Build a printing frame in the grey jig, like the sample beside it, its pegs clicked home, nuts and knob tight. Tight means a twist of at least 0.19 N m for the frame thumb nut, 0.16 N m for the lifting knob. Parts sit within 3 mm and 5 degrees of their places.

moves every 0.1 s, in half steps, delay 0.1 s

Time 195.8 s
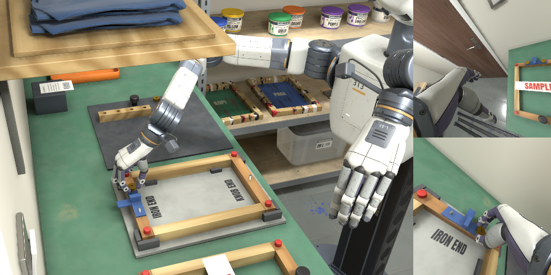C534 R457712509500600499404500470017t515530624i524561625m507564625r490540561l479540555e506645594 L564625404500600500559500581096t515512623i521394624m504394625r487393622l472396602e649621416

R500500500500602500500e495502411
R500500500501602499500r500501498l500501498
R501498501501600499500
R501500501501600499500e512514400
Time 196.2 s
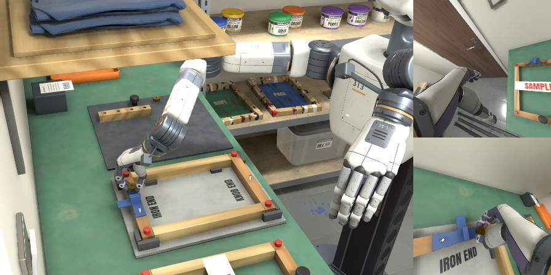C534 R456712509500600499409500540017t515530624i524561625m506564625r490540558l479540553e505646577 L564625404500600500559500581096t515512623i521394624m504394625r487393622l472396602e649621416

R503500500503594500500t501507498i499496499m500496499r500501499
R503498500501560501500t500503500i500499500m500499500r499500500
R503500500500516500500t500499500i500501500m500501500r500500501
R501500501500462500500t500496500i500503500m500503500
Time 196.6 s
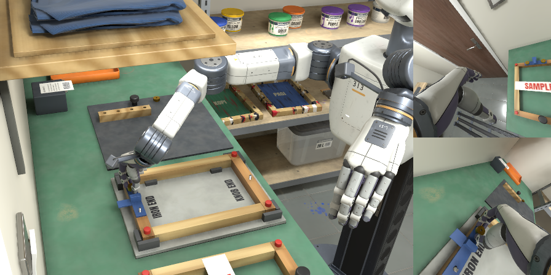C534 R457712509499600500448500586018t515531624i524562626m506565626r490541557l479541552e508649560 L564625403500600500559500581096t515512623i521394624m504394625r487393622l472396602e648621416

R500500503500422500500t500495500i500504500m500504500
R500500503500402500500m500503500e483478596
R500500500500400500500t500498500i500504500m500500499r500499501l500500502
R501500499500398500500r500500503l500500503
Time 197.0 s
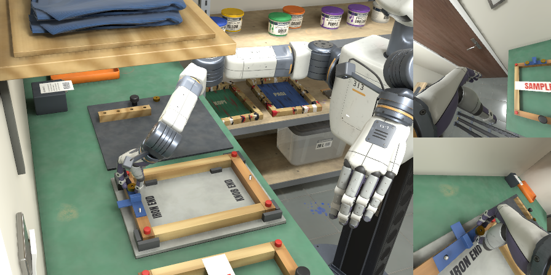C534 R457712509500600500418500557027t515526625i525566626m506569626r490541558l479541552e506647572 L564625404500600500559500581096t515512623i521394624m504394625r487393622l472396602e649621416

R500502500499400499500i499501500r500500504l500499503e499494595
R499500501499400499500r500500503l501498503
R500498500497400500500l501498503
R501498501497400500500r500500502e510498566 Le501500501
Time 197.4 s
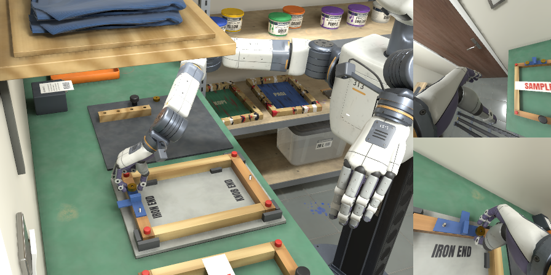C534 R457712509501600500401501490028t515525624i524568626m506568625r491540562l479539556e505645590 L564625403500600500559500581096t515512623i521394624m504394625r487393622l472396602e649621416

R500498500497404500500t500505500i500494500m500496501r500500504l500501503
R497498500499412501500l500501502e506494528 Le499500501
R497500500499422501500t500505500i500493499m500495500
R497498500497434500500t500499500i500493500m500494500
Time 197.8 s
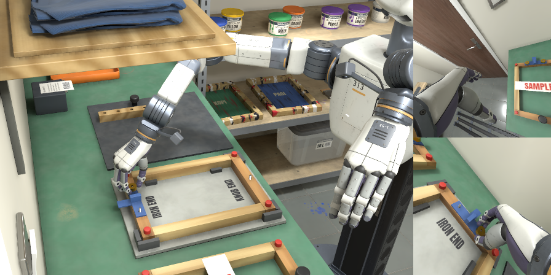C534 R457712509501600500429501430021t515529625i524564626m506565626r491540566l479539559e507644600 L564625404500600500559500581096t515512623i521394624m504394625r487393622l472396602e649620416

R497498500497460500500t499502499i500498499m500499499
R497500500499492499500t499509497i499497498m500497498r499500499l500500499
R499500501500528500500t500515496i499496498m500496498r500500497l500500497
R499500501500554500500t500517496i499493498m500494498r500500497e499492499
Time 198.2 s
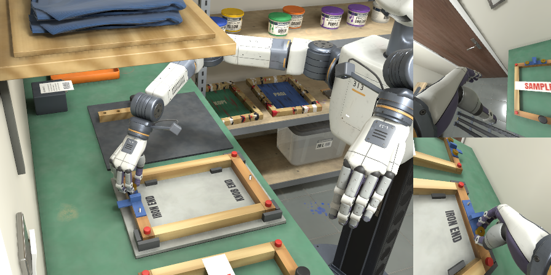C534 R457712509500600500452500412019t516528624i524561625m506563625r490540566l479539559e507646601 L564625404500600500559500581096t515512623i521394624m504394625r487393622l472396602e649621416

R497500500500570500500t500515496r500500497l501500497e499510496 Le497502500
R499500499500582500500m500493497r500500497
R497500500500592500500t501514496i498493498r500500497l501501498
R499500501500598500500t502514496r500500497l500500498
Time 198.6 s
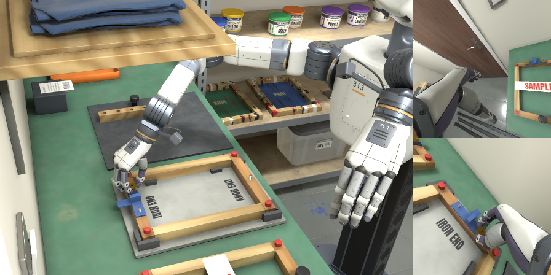C534 R457712509501600500419500442017t515530624i524561625m506564626r490540562l479539555e507647599 L564625403500600500559500581096t515512623i521394624m504394625r487393622l472396602e648621416

R499498501500592500500
R500498500501560501500r500501497l500500498
hold
hold
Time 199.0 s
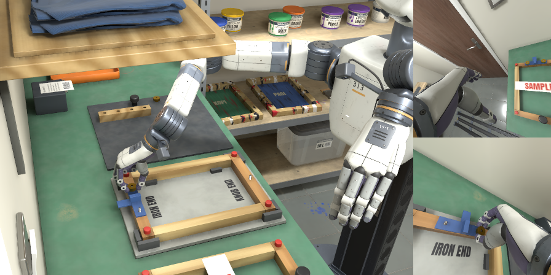C534 R457712509500600499400500496017t515530624i524561625m506564625r490540559l479540553e505648589 L564625403500600500559500581096t515512623i521394624m504394625r487393622l472396602e648621416

Rr499501498l500501499
hold
R500500503499524499500
R500500503499562499500t503514496r500502499l500501499
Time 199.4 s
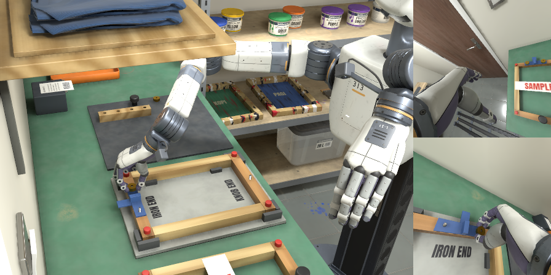C534 R457712509500600500400500498017t515530624i524561626m506564625r490541557l479541552e505648589 L564625403500600500559500581096t515512623i521394624m504394625r487393622l472396602e648621416

R500500500500592500500e500504415
R500500500501600499500
R503498500501600499500
R503498500501598499500t502513496
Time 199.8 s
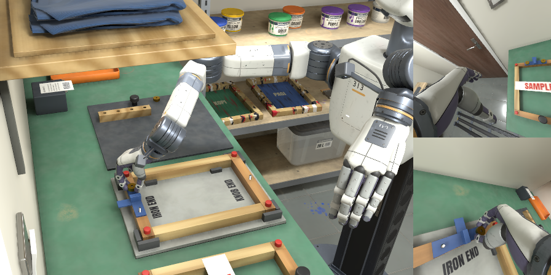C534 R456712509500600499414500550017t516530624i524561626m506563625r490543556l478542551e505649575 L564625403500600500559500581096t515512623i521394624m504394625r487393622l472396602e648621416

R503500500503574500500t501506498i499497499m500497499
R503500500501536501500t500499500i500500499m500501500
R503498500500484500500t500497500i500502500m500502500e496490516
R503500500499436499500t500496500i500504500m500504500
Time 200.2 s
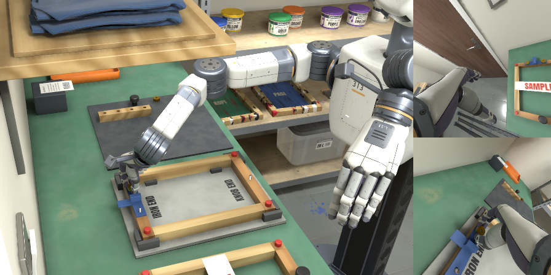C534 R456712509499600500449500586019t516530624i524562626m507565626r490543556l478542551e508652560 L563625403500600500559500581096t515512623i521394624m504394625r487393622l472396602e648621416

R501500501500408500500t500496500
R500500500500398500500
R500500500500398500500t500499500i500503500r500499501l500499501e493484600
R500498500499400499500t499500500r500499502
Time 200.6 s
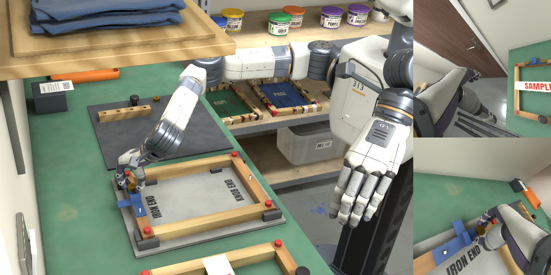C534 R457712509500600500412500547027t516525624i524566626m507568626r490543556l478542551e505649575 L564625404500600500559500581096t515512623i521394624m504394625r487393622l472396602e649621416

R500498500499398499500r500498506l500499504
R500498500497398500500r500499504e507494583
R499500501497400500500r500499507l501499506
R499500501497402500500l501500503
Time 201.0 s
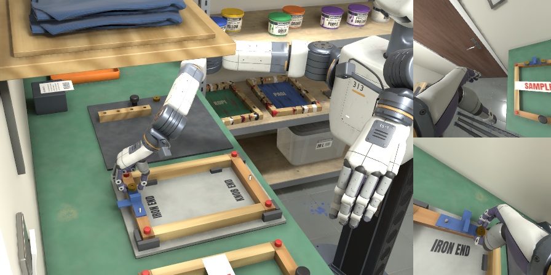C534 R457712509501600500402501479028t516525624i524569626m507569626r490541561l478540554e506648593 L564625404500600500559500581096t515512623i521394624m504394625r487393622l472396602e648621416

R499500499499408501500t500504500i500494500m500494500r500499504l501499504e506488534
R497498500499418501500
R497498500497428500500t499504500i500494500m500494500r500500501
R497500500497450500500t499499500i500494500m500499500
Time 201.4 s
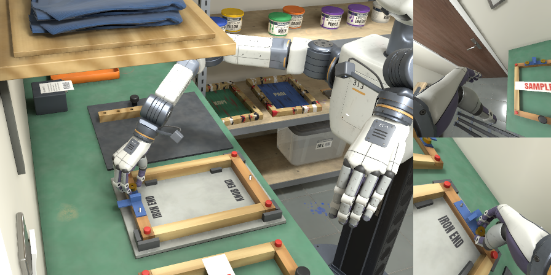C534 R457712509500600501435501424022t516527624i524564626m507565626r490540566l479539559e507646601 L564625404500600500559500581096t515512623i521394624m504394625r487393622l472396602e649620416

R499500499i500494500m500500499
R500500500500514500500i499493500
R500500500501546499500t500505499i499498499m500497499e497476497
R500500500500566500500t501509498i499496498m500495499r500500497l500501498
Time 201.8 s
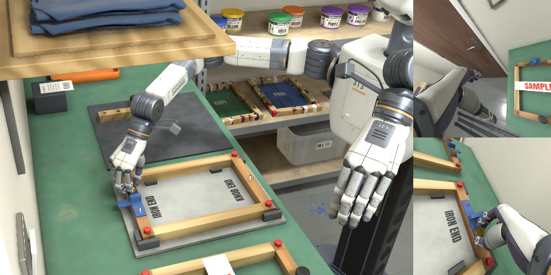C534 R457712509500600499449500414021t515526625i524559627m507564625r490540566l479539560e507647601 L564625404500600500559500581096t515512623i521394624m504394625r487393622l472396602e649620416

R500500500500578500500l500500497e497476483
R500500500500584500500t501508498i499495498m499495498r500500497l501500497
R500500500500592500500t501509498m499494498r500500497l501501498
R500500500500596500500t501510498i498494498m499493498r500500497l501501498e491496438
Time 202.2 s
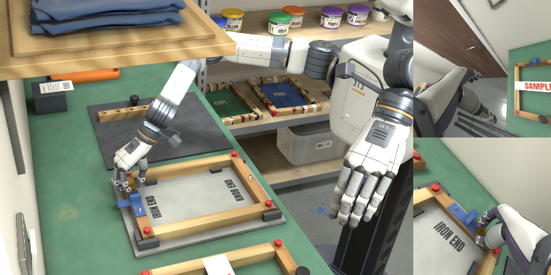C534 R457712509501600499413500450018t515528624i524559626m507563625r490540563l479539557e506643597 L564625404500600500559500581096t515512623i521394624m504394625r487393622l472396602e649621416

R501500501500600500500t502512497m500492497r500500497l500500498
R501500501501602499500t502513497i498493498r500500497l500500498
R503500500501602499500i499492497m500491496l500500498e500506404
R503500500501602499500r500501497l500501498
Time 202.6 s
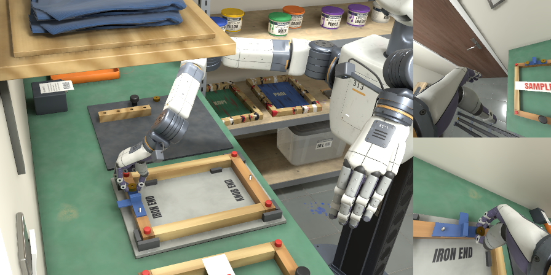C534 R456712509500600499401500516017t515529624i524559626m506563625r490540560l479540554e505643584 L564625403500600500559500581096t515512623i521394624m504394625r487393622l472396602e649621416

R503500500500602500500l500501498
R504500499500600500500t500513497e515520397
R504500499501576499500t500506499i499497499m500496499r499500500
R504500496500538497500t500499500i500501500m500501500r500499501l500499501
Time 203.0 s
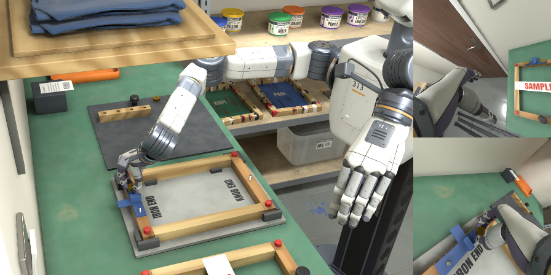C534 R456712509499600499436500577017t515529624i524559625m506563625r490541557l479541552e507646564 L564625404500600500559500581096t515512623i521394624m504394625r487393622l472396602e648621416

R503500497499486499500t500498500i500502500m500502500
R501500499499438499500t500495500i500504500m500503500
R501500501499408499500i500508500m500504500r500500502l500500502e483476591
R501500501499400499500t500499500i499508500
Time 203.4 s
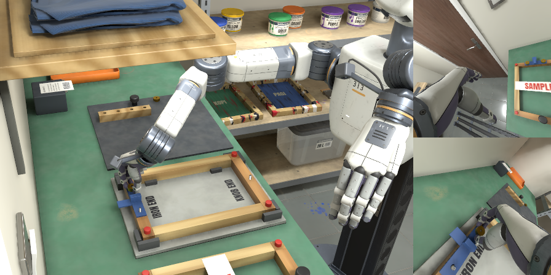C534 R456712509499600500434500575023t515526624i525562626m507566626r490540558l478540552e507646564 L564625403500600500559500581096t515512623i521394624m504394625r487393622l472396602e649621416

R500500500500398500500i499504500m500501500r500501504l501499505
R500502500500400500500r500500504e499492595
R500500500499398499500r500499503l500499504
R500500500499398499500r500500502l500500502e507494583
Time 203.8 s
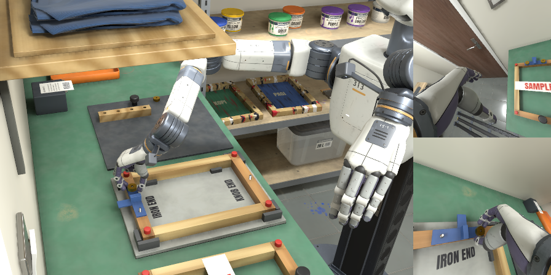C534 R457712509500600500401500514029t515525624i524569626m507569626r491540562l479539557e505643583 L564625404500600500559500581096t515512623i521394624m504394625r487393622l472396602e649621416

R500500500499404499500r500500502
R500500500497410500500e507500549
R497498500497414500500t500505500i500494500m500494500r499500502l500500501
R497498500497422500500e506502523
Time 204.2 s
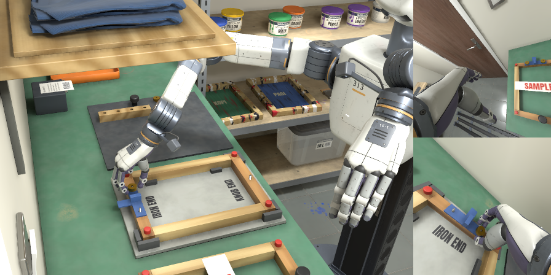C534 R457712509501600500415501448028t515525624i524569626m507568626r491540565l479539559e506643597 L564625404500600500559500581096t515512623i521394624m504394625r487393622l472396602e649621416

R497500500497428500500t500505500i500493500m500494500
R497500500499444501500t500499500i500493500m500499500
R497500500500470500500i500493499m500499499
R499500501500502500500t499504499i500498499m500497499
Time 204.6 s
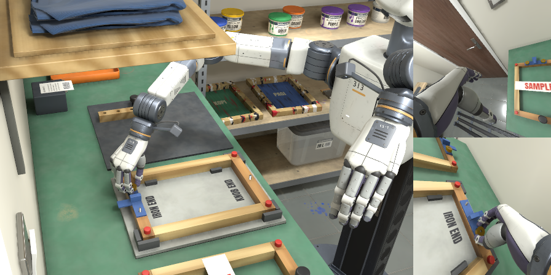C534 R457712509500600499450500414020t516528625i524561626m507563626r490540566l478539560e507644600 L564625404500600500559500581096t515512623i521394624m504394625r487393622l472396602e649621416

R499500501500536500500t500512497i499497498m500494498r500501498l501500498
R500500503500560500500t500517496i498495498m499493498r500500497l501500497e499494499
R500500500500554500500t501517496i498493498m499492497
R499500499499530501500t501515496m499491496r500500497l501500497
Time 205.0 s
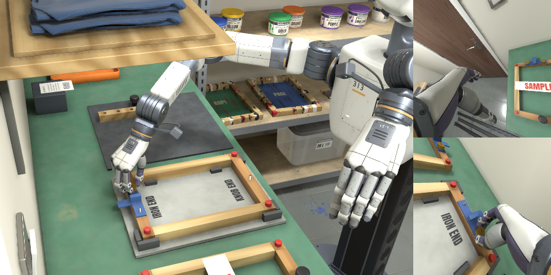C534 R457712509501600500435500424017t515529624i524560625m507563626r490540564l479539558e507644600 L564625403500600500559500581096t515512623i521394624m504394625r487393622l472396602e649621416

Ri499492498r500500497
R497500500500502500500r500500497l501500498
Rr500501497l500500498
R499500501500506500500e499510501
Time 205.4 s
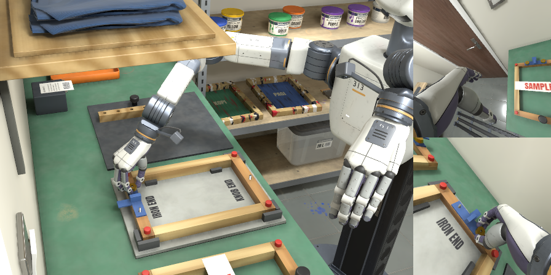C534 R457712509500600499426499433017t515529625i524559626m506562625r490540561l479539555e507644600 L564625404500600500559500581096t515512623i521394624m504394625r487393622l472396602e648621416

R500500500501536499500r500501497l500501498e499520493 Le500498500
R500500500501572499500
R500500500500594500500
R500500500500600500500t502515495r500501499l500501499
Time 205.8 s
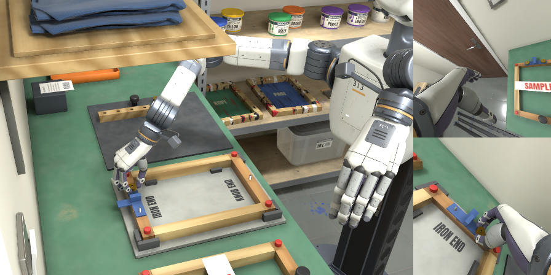C534 R457712509501600500412501453017t515529625i524559626m506562625r490541558l479540553e506646598 L564625404500600500559500581096t515512623i521394624m504394625r487393622l472396602e649621416

R500500500500600500500e491502418
R501500501501600501500
R503500500501602501500t502515496r500501499l500501499
R503500500501602499500e507502402
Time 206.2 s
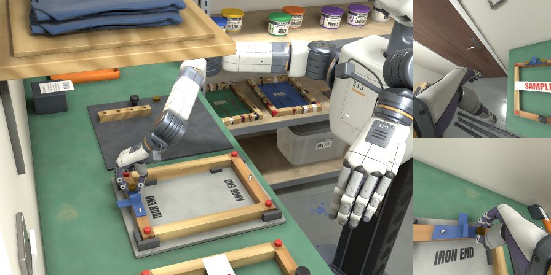C534 R456712509500600499402500522016t515529624i524559626m506562626r490541557l478541552e505647583 L564625404500600500559500581096t515512623i521394624m504394625r487393622l472396602e649621416

R503500500500600497500
R503498500501596499500t501512497i498494498m500493497r500501500
R504500499501564499500t500505499i499498499m500497499
R504500499501522499500t500499500i500501500m500501500r500499500
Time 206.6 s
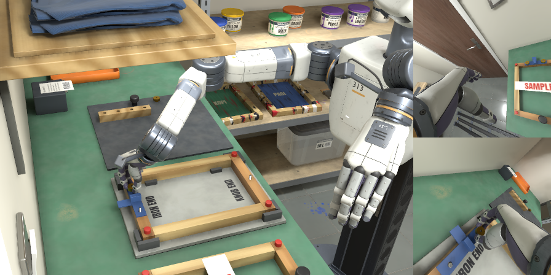C534 R456712509499600499439500580017t516529624i524560626m506562626r490542556l478542551e507650563 L564625403500600500559500581096t515512623i521394624m504394625r487393622l472396602e648621416

R504500499500468500500t500497500i500502500m500503500r500499500e493484530
R501500499499426499500t500495500i500504500m500504500
R500500500499404499500t500494500i500508499m500505499r500499502l501498502
R500502500499400499500t500498500i499507499m500503500r500499506l500499503
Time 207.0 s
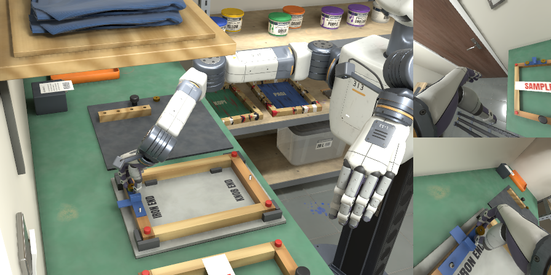C534 R457712509499600500430500572024t516527624i524564626m506566626r490542556l478542551e507648566 L564625403500600500559500581096t515512623i521394624m504394625r487393622l472396602e649621416

R500500500500398500500i499503500m500501500l500498506e493484598
R500500500500398500500l500499503
R501498501500400500500i500498500r500500502
R501500501499400499500t499501500r500500502l501500502
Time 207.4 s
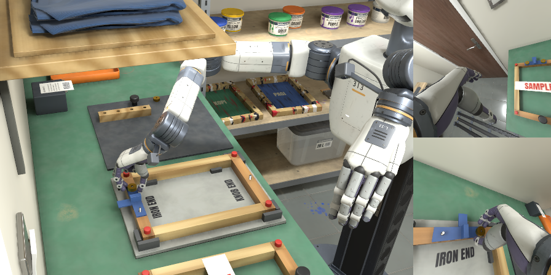C534 R457712509500600500400500509030t516524624i523570626m506569626r490541562l478539556e505646585 L564625403500600500559500581096t515512623i521394624m504394625r487393622l472396602e649621416

R499500501497400500500e509498568
R497500500497402500500t500504500i500496500m500496500r500500503l501500503
R497498500497412500500t500505500i500494500m500494500e507486530 Le500500500
R497500500497424500500t500505500i500494500m500494500l500500501
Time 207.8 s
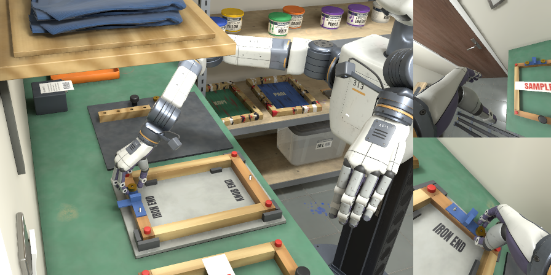C534 R457712509500600501418501442027t515526624i524568626m506568626r491541565l479539558e507645599 L564625404500600500559500581096t515512623i521394624m504394625r487393622l472396602e649620416

R497498500497432500500t499500500i500494500m500494500
R497498500499456499500t499500500i500494500m500500499
R499498499500484500500t500505499i500498499m500498499
R500500500500522500500t501511497i499497498m500496498r500500498l500500499
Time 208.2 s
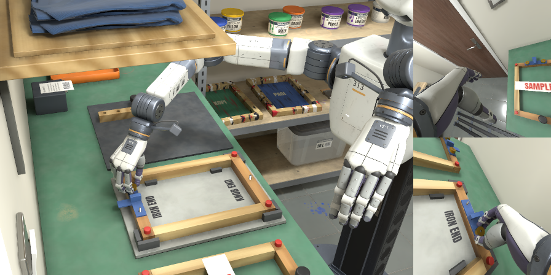C534 R457712509500600500452500412020t515527625i524561626m506563626r491541566l479539559e507646601 L564625404500600500559500581096t515512623i521394624m504394625r487393622l472396602e649621416

R500500500500550500500r499500497l500500497e500474497
R500500500500568500500t501511497i499496499m500495498l501500497
R500498500500576500500m500494498r500500497e497472480
R500500500500580500500t502511497i499495498r500500497l501501498
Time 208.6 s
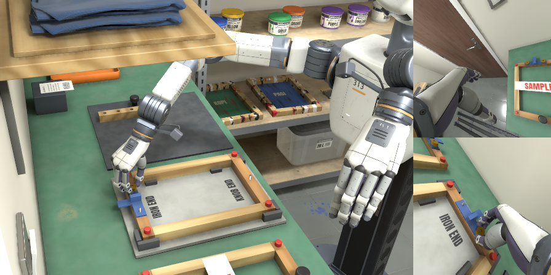C534 R457712509501600500430500428018t515529624i524561625m506563625r490541563l479539557e507643600 L564624404500600500559500581096t515512623i521394624m504394625r487393622l472396602e649620416

R499498499500588500500t502513497i499494498m500493497l500500498
R500498500500596500500t502511497i499495498r500500497l500500498
R501498499500600500500t502513497i499494499l500500498e493498422
R501498499500600500500t502514496i499493498r500501497l500501498
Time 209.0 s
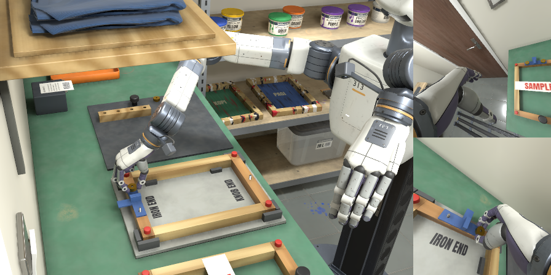C534 R457712509500600499402500481018t515529624i524561625m506563625r490540560l479540554e505641591 L564625404500600500559500581096t515512623i521394624m504394625r487393622l472396602e649621416

R501498499500602500500t502515496m499492497l500501498e500502404
R501500499501602499500r500501498
R501498499501602499500t503515496r500501498l500501499
R501498499501600499500t503514496m500493497
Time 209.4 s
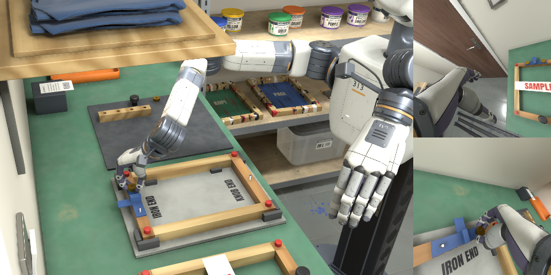C534 R456712509499600499413500550017t515529624i524561625m506562625r490541557l478541552e505642573 L564625404500600500559500581096t515512623i521394624m504394625r487393622l472396602e649621416

R503498497501576499500t501507499i499497499m500496499r500501500
R504500499500538497500t499500500i500501500m500501500r500499501l500499501
R503498500499486499500t500497500i500502500m500502500r500499501e497488511 Le500498500
R503500500500436500500t500495500i500504500m500504500
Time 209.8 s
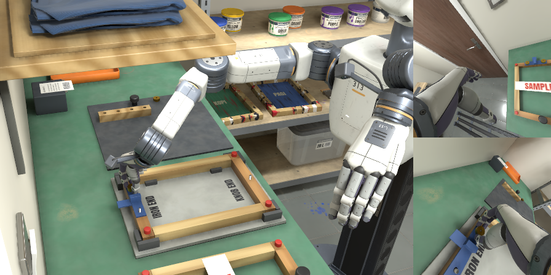C534 R456712509499600500449500586019t515529625i524562626m506564626r490542557l478541552e508646559 L563625403500600500559500581096t515512623i521394624m504394625r487393622l472396602e649621416

R501500501500408500500
R501502501501398499500t500498500e488480598
R499500501500398500500i500503500r500500503l501499502
R500500500499396499500r500499504l501499504
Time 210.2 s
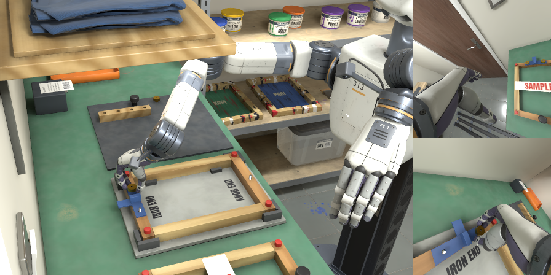C534 R457712509500600500411500547027t514525625i524566626m506568626r490541557l478540552e505642574 L564625404500600500559500581096t515512623i521394624m504394625r487393622l472396602e649620416

R500500500499396499500r500498504l500499503e503496593
R500498500499398499500m501501500r500500505l500500502
R499500501499402501500t501501500l500500502
R499500501497410500500r500501503e509496551
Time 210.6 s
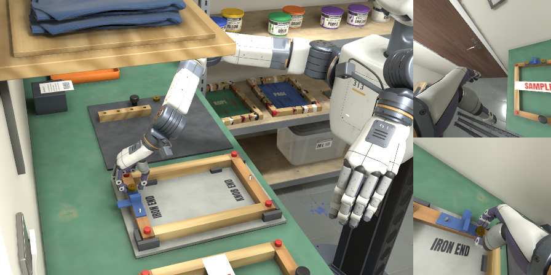C534 R457712509501600500403501475029t514525624i524568626m506568626r490540563l478539556e506641592 L564625404500600500559500581096t515512623i521394624m504394625r487393622l472396602e649620416

R499500501499418499500t500506500i500494500m500494500l501500503
R497498500499426499500
R499500499499430501500t500505500i499494500m500494500
R497500500499438501500t500499500i499494500m500499499
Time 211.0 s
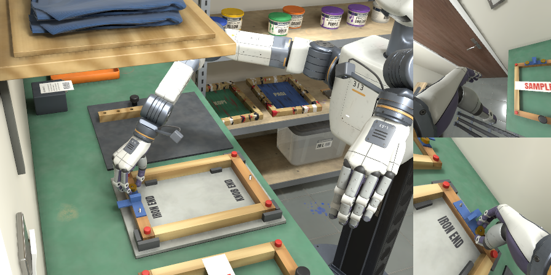C534 R457712509501600500433501425021t515529625i524564626m506565626r490541566l479539559e507641599 L564625404500600500559500581096t515512623i521394624m504394625r487393622l472396602e649621416

R499500501499460501500i500494500
Rt499505499i500498499m500496499e499500496
R499502501t499513497i499497498m500494498r500500499l500500499
Rt500514497i499496498m500493498r500500497l500500497
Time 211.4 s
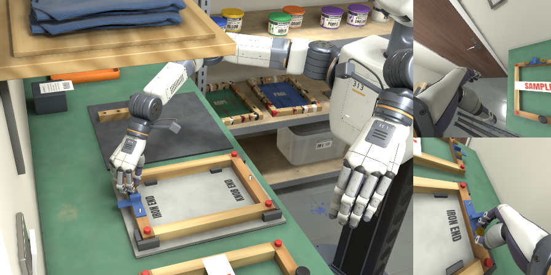C534 R457712509500600499458499409019t516527625i524560626m507563625r490541566l479539559e507644600 L564625403500600500559500581096t515512623i521394624m504394625r487393622l472396602e649620416

hold
Rm499494498r500500497l501500497
Rt500515495i499493498m499492497r499500497
Rt500524492i498489496m499488495l500500498
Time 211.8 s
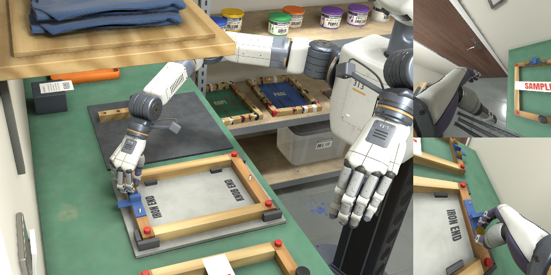C534 R457712509500600499458499409017t516529625i524561626m507562626r491540562l479539556e507644600 L564625404500600500559500581096t515512623i521394624m504394625r487393622l472396602e649620416

Rt501529489i497486495m499485494r500500497l500500498
Rt501530488m499485493l500500498
Rr500501497l500501498
Rl500501498
hold
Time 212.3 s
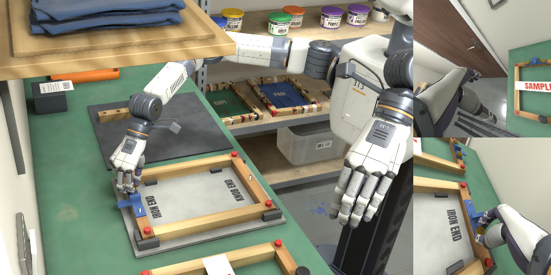C534 R457712509500600499458499409016t517530624i523560625m506562625r490540558l479540553e507644600 L564625403500600500559500581096t515512623i521394624m504394625r487393622l472396602e649620416

Rr500501499l500501499
R499500501501510499500
R499500501501524499500
R499502501500534500500m500485493r499501499
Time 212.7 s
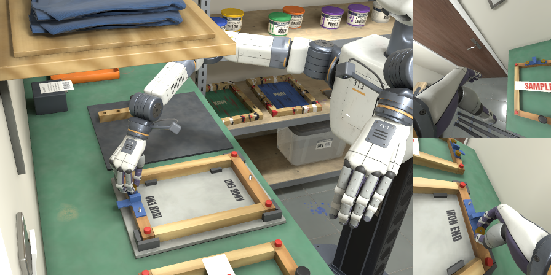C534 R457712509501600500454500411015t516531624i523560625m506562625r490542557l478541551e507643600 L564625403500600500559500581096t515512623i521394624m504394625r487393622l472396602e649620416

R499500501500538500500
R499500501500540500500
R500502500500540500500
R500500500500538500500
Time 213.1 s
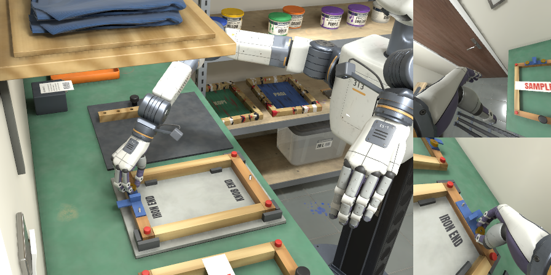C534 R457712509500600500432500426016t515530624i524560625m507562626r489542556l478541551e507640599 L564625403500600500559500581096t515512623i521394624m504394625r487393622l472396602e649620416

R500500500500538500500e497490483
R500500500500538500500
R500500500500540500500
R499500501500540500500
